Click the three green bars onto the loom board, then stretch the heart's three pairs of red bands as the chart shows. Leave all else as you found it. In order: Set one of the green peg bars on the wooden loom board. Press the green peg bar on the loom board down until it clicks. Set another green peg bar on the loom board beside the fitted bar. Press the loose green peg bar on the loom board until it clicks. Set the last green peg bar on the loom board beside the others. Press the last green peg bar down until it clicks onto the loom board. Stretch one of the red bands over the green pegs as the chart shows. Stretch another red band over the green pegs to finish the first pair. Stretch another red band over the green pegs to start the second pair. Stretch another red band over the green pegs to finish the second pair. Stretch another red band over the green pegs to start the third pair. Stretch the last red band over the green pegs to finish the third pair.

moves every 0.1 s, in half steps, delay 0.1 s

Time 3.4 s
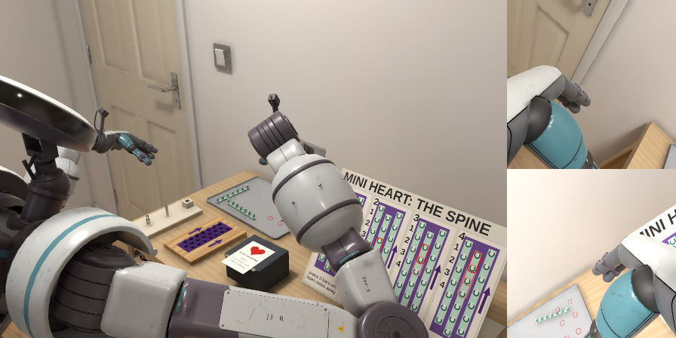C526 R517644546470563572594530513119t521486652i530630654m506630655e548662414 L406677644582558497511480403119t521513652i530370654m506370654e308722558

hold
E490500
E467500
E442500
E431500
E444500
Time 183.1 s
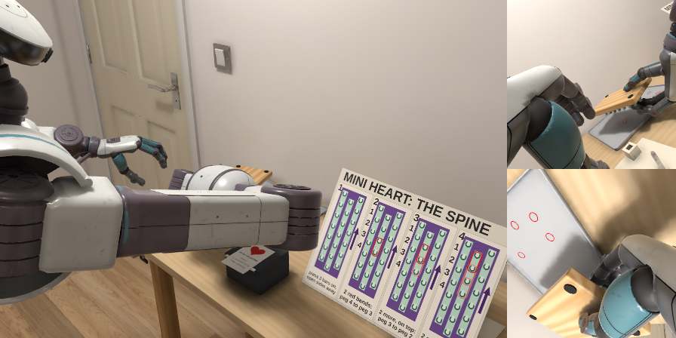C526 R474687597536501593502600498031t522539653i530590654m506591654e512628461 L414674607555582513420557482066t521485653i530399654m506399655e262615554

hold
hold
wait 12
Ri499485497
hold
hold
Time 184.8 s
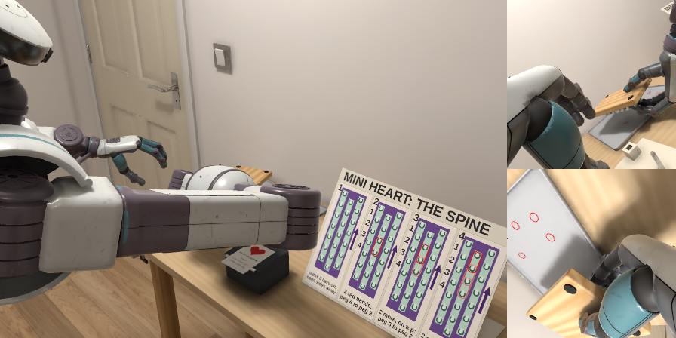C526 R474687597537501593502600498031t522539653i530590654m506591654e511628461 L414674607555582512420557482066t521485653i530399654m506399655e262615554

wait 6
R498496499502500501500
R497494497506500508500
R498490495508500520500
R496486492512500527500m501488496
R496482492515500531500
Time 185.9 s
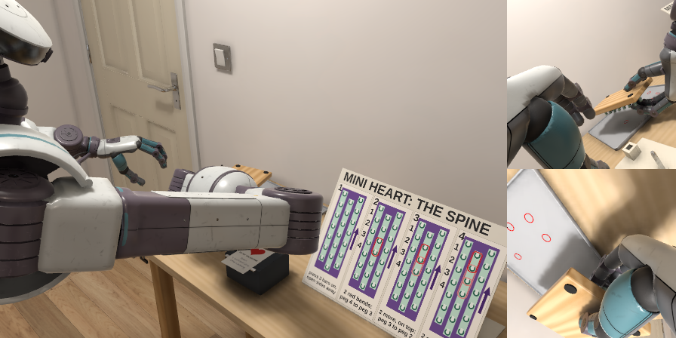C526 R474686596537501593495600501031t522539653i530590654m506591654e513630459 L414674607555582512420557482066t521485653i530399654m506399655e262615554

R495486490516500533500
R495486490516500533500
R493486489516500533500
R495488490516500533500
R493488489514500532500m501488495
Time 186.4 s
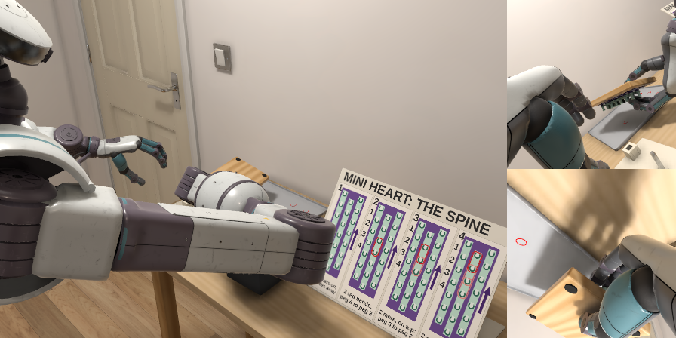C526 R473682594538501593464592514031t522539653i530590654m506591654e515637447 L414674607556582512420557482066t521485653i530399654m506399655e262615554

R493488489515500531500
R489486483517500531500
R484486473515500531500
R464484450514500526500
R450484425514500522500
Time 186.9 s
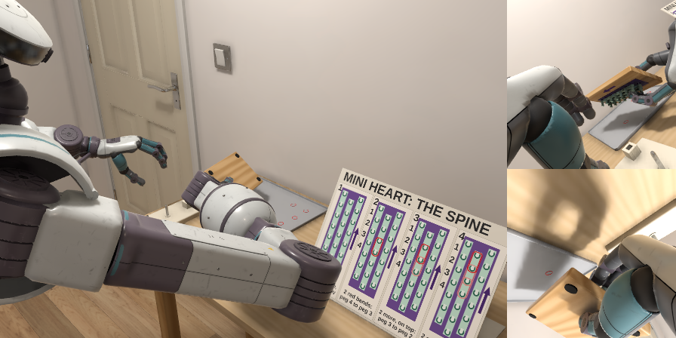C526 R470679589539501592438575525031t522539653i530590654m506591654e515647435 L414674607556582512420557482066t521485653i530399654m506399655e262616554

R441486414512500521500
R441486414512500521500
R441490414510500520500
R442492417511502518500
R451496422514502522500
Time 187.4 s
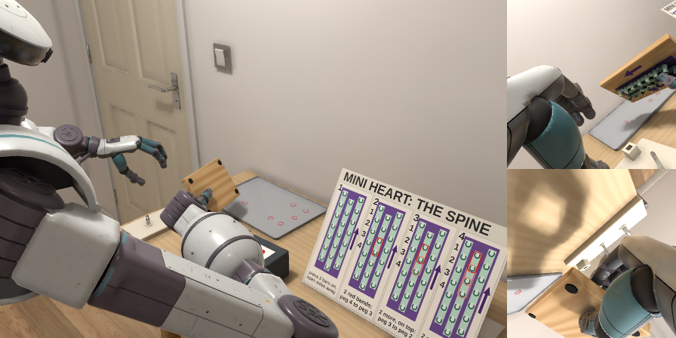C526 R454676567539501592424557531031t522539653i530590654m506591654e510663415 L414674607556582512420557482066t521485653i530399654m506399655e262616554

R459502429515502524500
R472508446514502528500
R483512463515500531500
R489514471517500531500
R490518469519502532500
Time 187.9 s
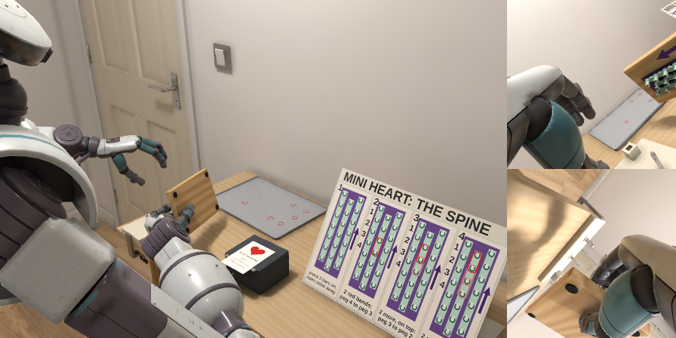C526 R444676550540502592413532538031t522539653i530590654m506591654e498678393 L414674607556582512420557482066t521485653i530399654m506399655e262616554

R490518467517502531500
R490516467517502531500
R491512471517502531500
R490514473517502531500
R491512476517502531500
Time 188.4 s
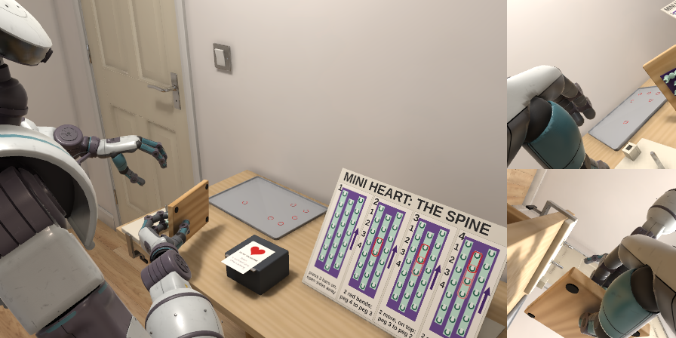C526 R442681542541501591409498541031t522539653i530590654m507591654e478689375 L414674607556582512420557482066t521485653i530399654m506399655e262616554

R489510475519502532500
R489506475519504532500m500488496
R491508478517504531500
R491508478517504531500
R491508478517504531500
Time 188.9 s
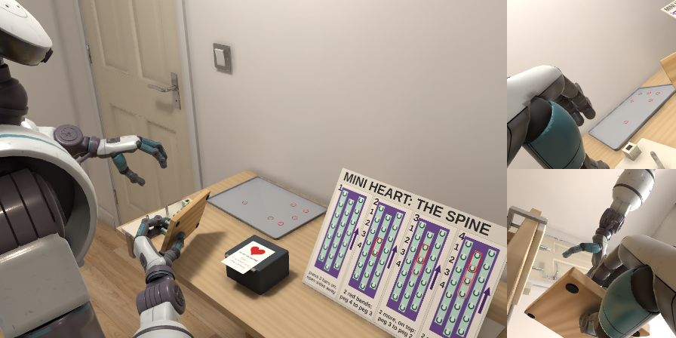C526 R439683536543501590416464540031t522539653i530590654m506591654e455697363 L414674607556582512420557482066t521485653i530399654m506399655e262616554

R492510480517502531500
R492512480517502531500
R493512483519504532500
R493514483519504532500
R493512483517504531500e445504494
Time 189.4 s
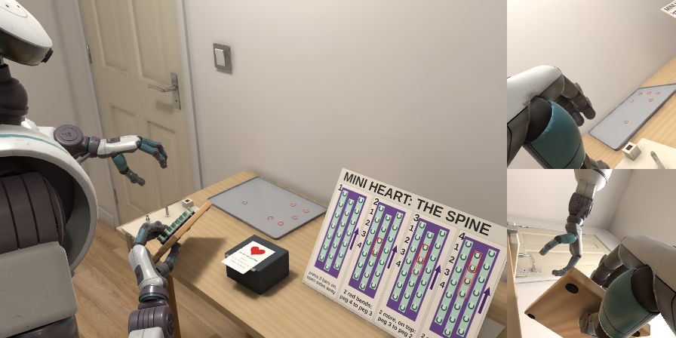C526 R437687530544501590433434534031t522539653i530590654m506590654e436700358 L414674607556582512420557482066t521485653i530399654m506399655e262615554

R495514484517504531500e451504496 L501500496
R495514484517504529500e449504499 L508494477499508508500
R494516485517502529500e450504504 L516490455501516515500
R496516488517502529500e455504508 L524488436499522521500e523418550
R495518490517502531500e457506508 L530490426498526525500e531432551
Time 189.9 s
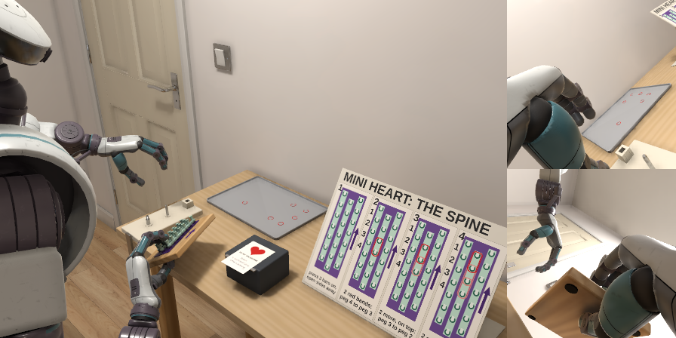C526 R436690525546501589457413523031t522539653i530590654m506590654e422701357 L415672602552585510416553487066t521485653i530399654m506399655e263607559

R497522490517502531500e460504512 L531488422500528525500e537442551
R497530490517502531500i500486497e464504513 L532488420500528525500e540458550
R499534491517502531500 L532490418497528527500e546470552
R500538494515502531500 L534496414497528527500e553482554
R501530496514502526500t502524492 L539504410502524524500e565492558
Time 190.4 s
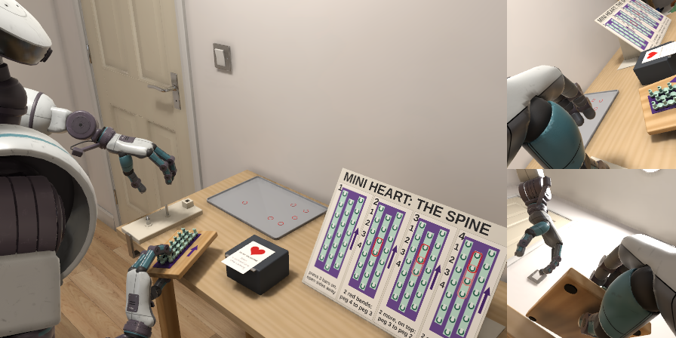C526 R435698522547502588485402509031t521539653i530590654m506590654e412702360 L423670580532595499406532509066t521485653i530399654m506399655e274593572

R499526497510500520500 L544516403505522523500
R500512500507500511500 L547516402505522523500
L547522402505520523500
L548528404504520520500
L549534407504518518500
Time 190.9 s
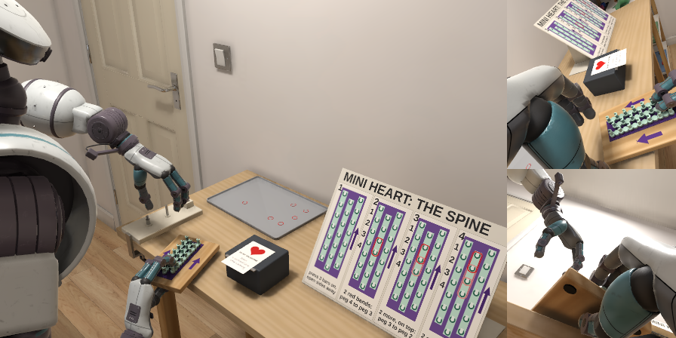C526 R435704522547502588501400501031t521539653i530590654m506590654e408703363 L433674554509600498405509530066t521485653i530399654m506399655e297592590

L542538426502512513500
L534538450501504504500e584510531
L517526474
hold
L499500497
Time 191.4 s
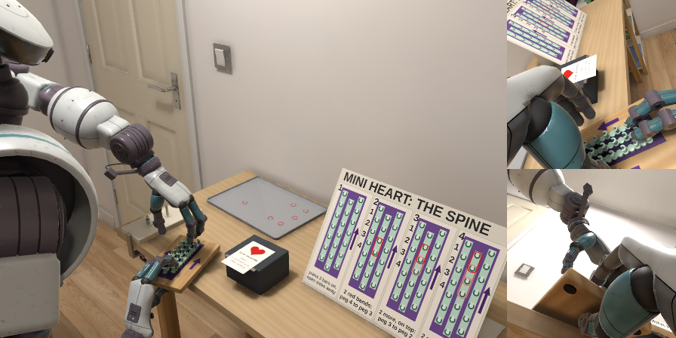C526 R436704522547502588501400502031t521539653i530590654m506590654e408703363 L443684537500600500408500538066t521485653i530399654m506399655e323595601

hold
hold
hold
hold
hold
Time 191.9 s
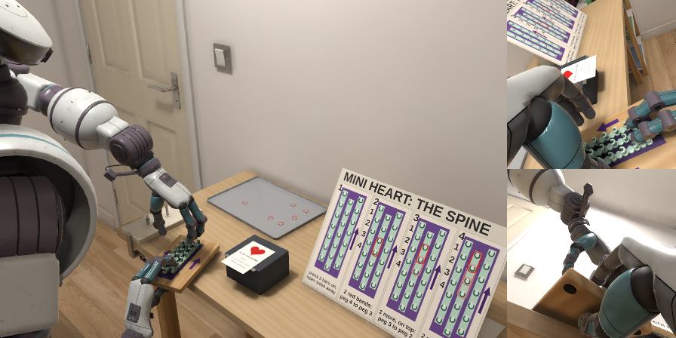C526 R436704522547502588501400502031t521539653i530590654m506590654e408703363 L443684537500600500408500538066t521485653i530399654m506399655e323595601

hold
hold
Rt503525492
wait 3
Rt502525491m500489496
hold
hold
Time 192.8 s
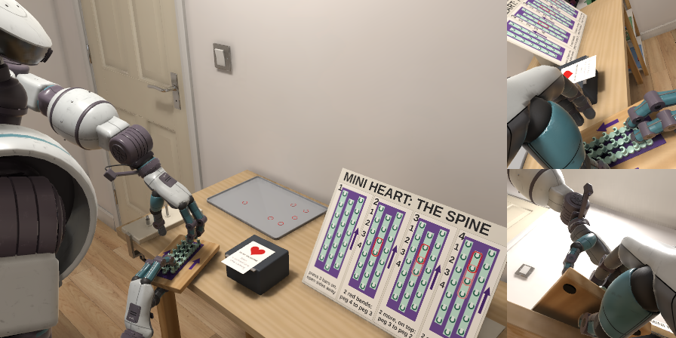C526 R436704522547502588501400502031t522539653i530589654m506590654e408703363 L443684537500600500408500538066t521485653i530399654m506399655e323595601

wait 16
Rt503525492
hold
hold
Rt502525491
hold
hold
hold
hold
hold
hold
hold
hold
hold
Rm500489497
hold
L501508498502502501500
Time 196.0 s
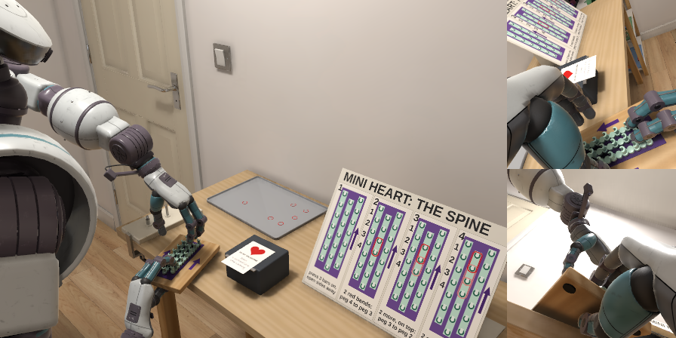C526 R436704522547502588501400502031t522538653i530590654m506590654e408703363 L443684537500600500408500538066t521485653i530399654m506399655e323595601

L503528492506506502500
L504544489509508503500
L503544491
L501536496504502501500
L498532499
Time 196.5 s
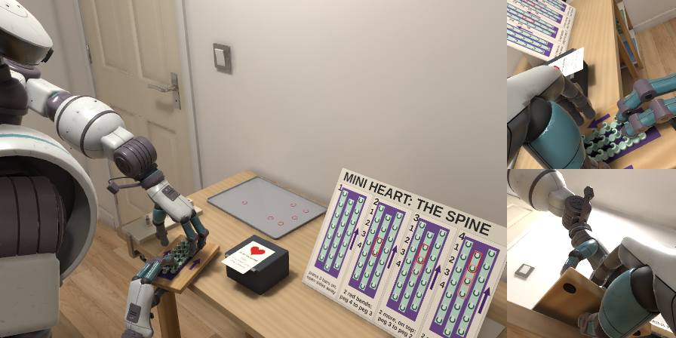C526 R436704522547502588501400502031t522538653i530590654m506590654e408703363 L444692535499600505409497542066t521485653i530399654m506399655e329598603

L498526499
hold
L500504500
Lt500498500i500501500m500501500
Lt500495500i500505500m500505500
